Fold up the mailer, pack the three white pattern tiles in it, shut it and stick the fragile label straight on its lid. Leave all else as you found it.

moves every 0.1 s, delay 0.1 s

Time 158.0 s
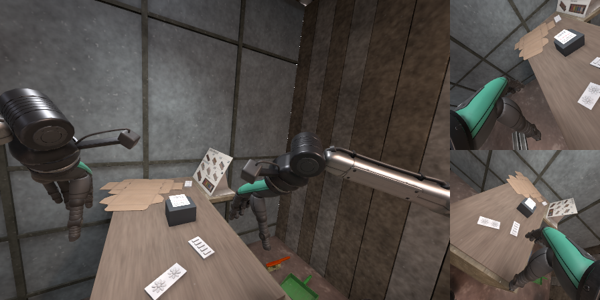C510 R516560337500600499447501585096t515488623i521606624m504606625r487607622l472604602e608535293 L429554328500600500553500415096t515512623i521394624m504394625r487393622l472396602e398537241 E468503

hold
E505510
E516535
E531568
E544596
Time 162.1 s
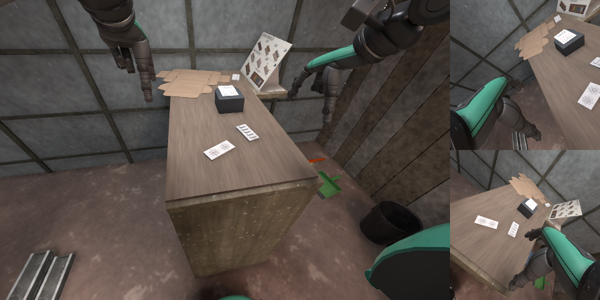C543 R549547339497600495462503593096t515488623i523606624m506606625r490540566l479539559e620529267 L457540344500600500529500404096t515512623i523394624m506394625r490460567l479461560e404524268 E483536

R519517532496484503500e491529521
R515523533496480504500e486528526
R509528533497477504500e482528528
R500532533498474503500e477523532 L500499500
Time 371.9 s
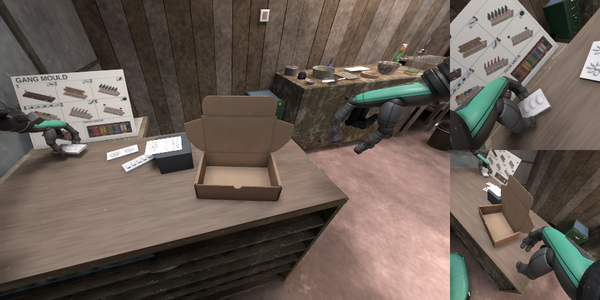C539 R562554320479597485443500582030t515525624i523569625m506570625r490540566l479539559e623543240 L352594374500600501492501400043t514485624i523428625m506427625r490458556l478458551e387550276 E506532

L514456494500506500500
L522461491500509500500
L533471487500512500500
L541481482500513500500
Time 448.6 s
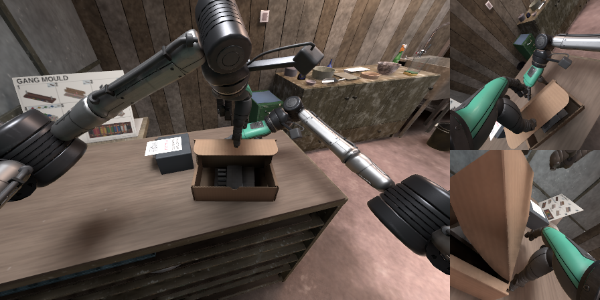C539 R510594359474597500403474498096t515488623i524606624m506606625r490540566l479539560e574563285 L506554331500600500481500402060t515491624i524416625m506416625r490460566l478461559e424541301 E506532

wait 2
R500499500
L500501500
R500499497 L500505499
R500499494 L500511499e495499499
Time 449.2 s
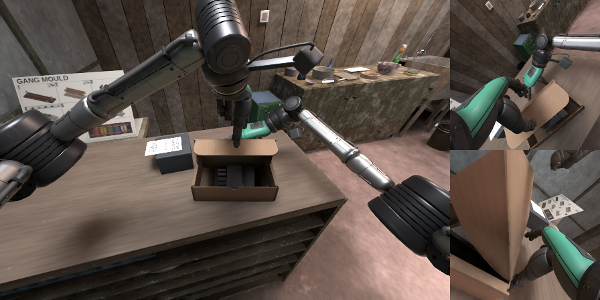C539 R510594358474597500403474498096t515488623i524606624m506606625r490540566l479539560e574563285 L506554331500600500481500402060t515491624i524416625m506416625r490460566l478461559e424541301 E506532

R500500493 L501516498e491497498
R500500494 L501519496e492500498
R500499496 L500519494
L499519493501500499500
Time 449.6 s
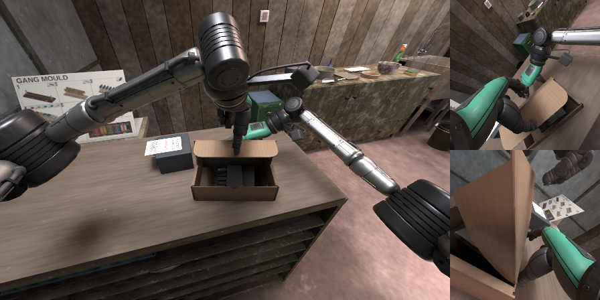C539 R510594356474597500403474498096t515488623i524606624m506606625r490540566l479539560e577564283 L507560330500600501481501402060t515491624i524416625m506416625r490460566l478461559e421541300 E506532

L500517493502500499500
R500500499 L500518493503500499500
L500518493504500500500
R500500498e503497500 L500518494506500499500t500499501
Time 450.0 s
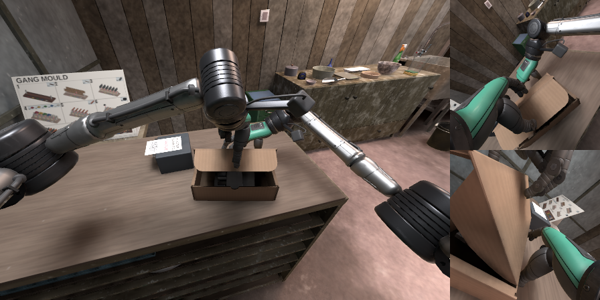C539 R510594355474597500403474498096t515488623i523606624m506606625r490540566l479539560e577565283 L507567327501600503481503402061t515492624i524416625m506416625r490460566l478461559e419545299 E506532

L500517500507500499500t500498501
Ri501500500 L499515506508500498500
R500500498 L499513511507500499500
R500500497i502500500 L500510513507500499500t500496500
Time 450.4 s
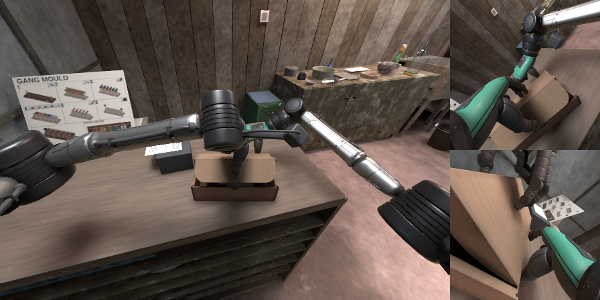C539 R510594355474597500403474499096t515488623i523606624m506606625r490540566l479539560e578564283 L506574327502599512481512403062t515493625i524416625m506416625r490460566l478461559e417548298 E506532

R500500497 L500511509507500499500t500495500
L499512503506500499500t500494500
Ri503499500 L499512497506500499500t500492500
R499499498i504499500 L499511495505500499500t499490500
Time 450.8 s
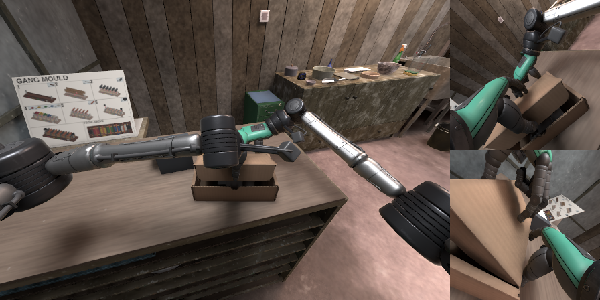C539 R510594355474597500403474499096t515488623i522606624m506606625r490540566l479539560e579565283 L507579331504598521481521404065t516496625i524416625m506416625r490460566l478461559e415551297 E506532

L500509495498500500500
Ri504501500 L500506497491500501500t499490499e503499501
Ri504500500 L501506498486500503500t499495500i499503500m500503500e505496503
Ri504501500 L501508497485500503500t500493500i499505500m500506500r500500498l501500499
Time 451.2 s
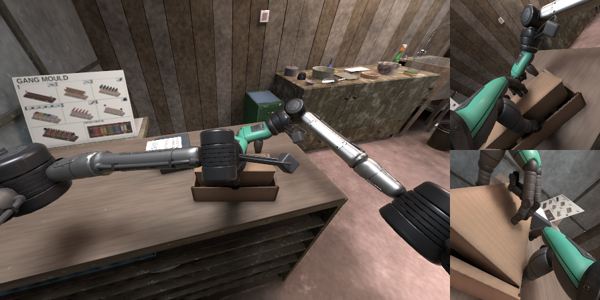C539 R510594355474597500403474499096t515488623i523604624m506606625r490540566l479539560e579565283 L506582329504598519481520404063t516492624i524415625m506414625r490460566l478461559e415552297 E506532

Ri504502499 L500511495488500503500t500492500i499506500r500500497l501500497
L500512493491500502500t500489500m500507500r500500497
L500512492492500502500t499486500i499508500r500500497l500500497
Ri503501500 L500509493i500507500m500508500r500500497l500499498
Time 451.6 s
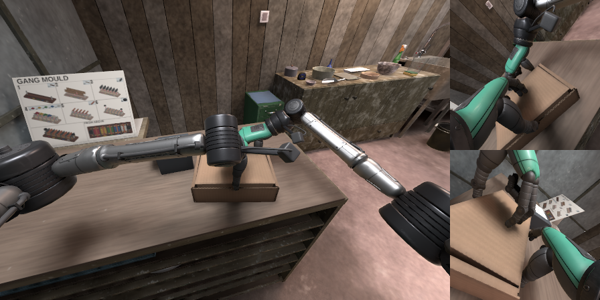C539 R510594355474597500403474499096t515488623i524605624m506606625r490540566l479539560e579565283 L507584327501600506481506402065t517495624i523415625m506414625r490460563l479461557e416552297 E506532

Ri500501500 L500506495496501501500i500502500m500502500r500499498
Ri499500500 Lt500494499i500508500m500505500r500499498l500499499
Ri499499500 Lt500496499m500504500r500499498l500499498
Ri499499500 Lt500500499i500502500m500498500
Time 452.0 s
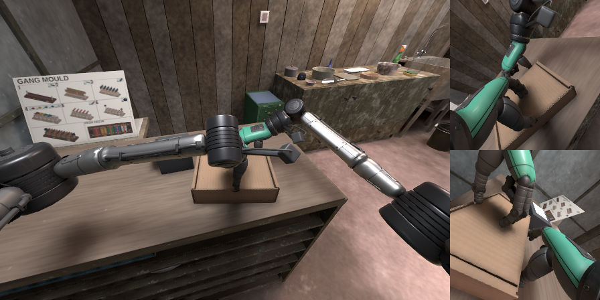C539 R510594354474597500403474498096t515488623i526607624m506606625r490540566l479539560e579565283 L507585326501600503481503402049t516483624i523417625m506421624r490459560l479460554e417553297 E506532

R500500500i499499500 Lt499504500m500495500r499499499
Lt499506501m501496501r500500505l500501504
Ri499500500 Lt499508501i501498501m501493501r500500505
Li501498500m501493501
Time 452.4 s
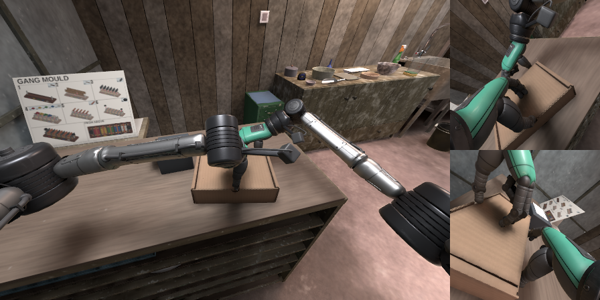C539 R510594354474597500403474498096t515488623i524605624m506606625r490540566l479539560e579565283 L507586326501600503481503402051t515485624i523418625m506420624r490459560l478460554e417553298 E506532

Li501498501m500493502r500500502l500500502
Ri500499501 L500505499i501498501m500494502r500500502
R501499503 L498500497499500501500m500494502l500500502
R501496506i501500500 L495494495502500500500m500494501r500501501
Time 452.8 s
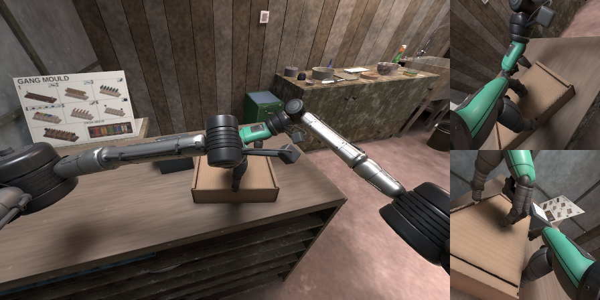C539 R510594354474597500403474498096t515488623i523605624m506606625r490540566l479539560e579565283 L507585325501600503481503402059t514491625i523416626m506417625r490459564l478460558e417553298 E506532

R503487507i500501500 L489483492506500499500r500501501
R506477505500502500500 L482474491509502497500t501498500m500502500l501501501
R511467501500505500500 L471476497510507495500t500492499i499506499m500510499
R515462497500506499500t500503501i500496501m500497500 L461484506509513494500t500489499i499510499m500512499e439492462
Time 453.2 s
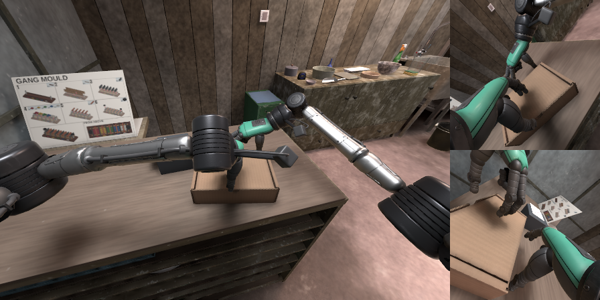C539 R511589356474597500403474499096t515488623i524605625m506606625r490540566l479539560e578562283 L502579322503599510480511403062t515491625i524415626m507412626r490460566l478461560e412551295 E506532

R519464492500505496500t500508501i500490501m500491500 L453492515508519494500t500489500i500511500m500513500e430490444
R522470487500503493500t500512501i500486501m500488500 L449496521507522493500t500491500i500511500m500511500e431487430
R525478480499500490500t500511500i500489500m500488500 L447498523507523492500t500497500i500502500m500502500l500500499
R528485474499498487500t500512500i500490500m500488500 L447498523508523492500t500502500i500502500m500502500
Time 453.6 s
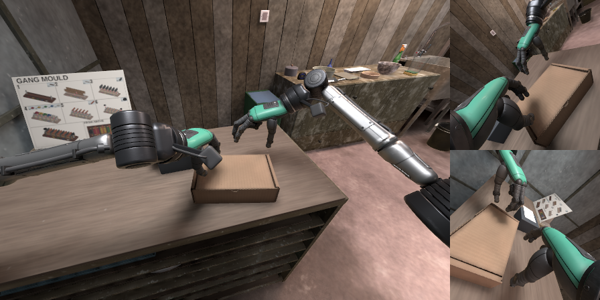C539 R519575353479598502402479506085t515496624i523595626m506598625r490540566l479539560e586557282 L485575328515597520459524412035t515478624i524427626m507428626r490460566l479461560e385547274 E506532

R526490474499498486500t500513500i500489500m500488500 L454498521507520493500t500498500i500503500m500502500
R523493478499498487500t500514500i500489500m500488500 L460497519506516494500t501494499i500505499m500505499r500500499
R520495481498498489500t500512500i500489500m500488500 L464499517505514494500t500499500i500502500m500502500r499500500
R519496481498497490500t500510500i500489500m500488500 L465499517505514495500t500498500i500502500m500502500
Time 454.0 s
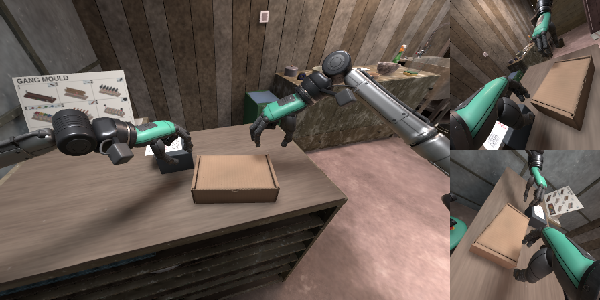C539 R530570344498600502400498504055t515512624i523581626m506582625r490540566l479539560e595553278 L466574337530593522439537430029t515475624i524431625m507431625r490460566l479461559e373541253 E506532

R518495481499497490500t500509500i500494500m500495500e512490493 L466499517505515495500t500492498i499505499m500504498r500500498l500499499
R518494482499498490500t500502500i500496500m500495500 L466498516506516495500t500500501i500499500m500499500r500500501l500500501
R515495485499499491500t500503500 L460498518506518494500t500502501i500498501m500498501r500500501
R512497488499499493500i500497499 L454498522507521493500i501497501r500500501
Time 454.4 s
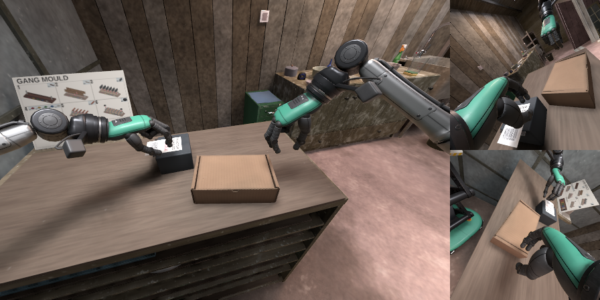C539 R539568336512599501401512501034t515522624i523571626m506572625r490540566l479539560e600550275 L452574344541588522430546446021t515470623i523435625m507434624r490460565l478461559e372540249 E506532

R507498493500499496500t500501500i500499500 L452499524508522491500
Rt500501500 L454501523509520491500
L465508517508516489500
L478516511506511486500
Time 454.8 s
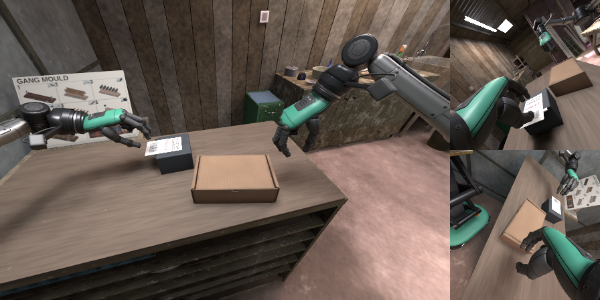C539 R543568332519598501402519500031t515523624i523569626m506569625r490540566l479539560e602549273 L433573353557580517424559473028t515474625i524432626m507432626r490460566l478461560e376546259 E506532

L490523505505506485500e515527517
L497526502505502484500e514534508
L501523500503500487500e512531504
L501517499502500491500e509522502
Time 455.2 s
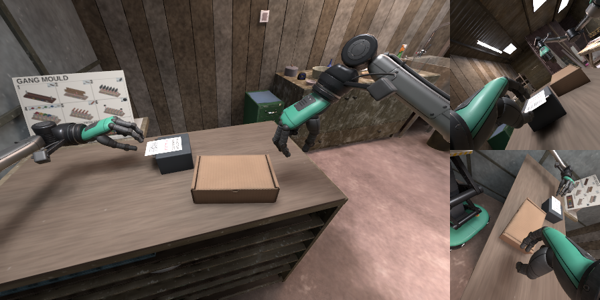C539 R542568332519598500402519500030t515524624i523569626m506569625r490540566l479539560e602549273 L427580356574565517437576487028t515474625i524432626m507432626r490460566l478461560e383557267 E506532

L501507499501500495500e506512501
L501503499e503507501
L501500500
hold
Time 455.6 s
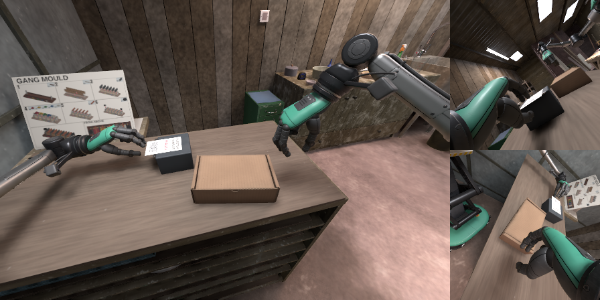C539 R542567332519598500402519500030t515524624i523569626m506569625r490540566l479539560e602549273 L428585356580557518444582488028t515474625i524432626m507432626r490460566l478461560e385564267 E506532

hold
L506500500500499500500t500497500i500503500m500503500
L512501500t500496499m500502499e501507495
L516501501500499500500t500492498i499504499m500504498r500500498l501499498e503511496
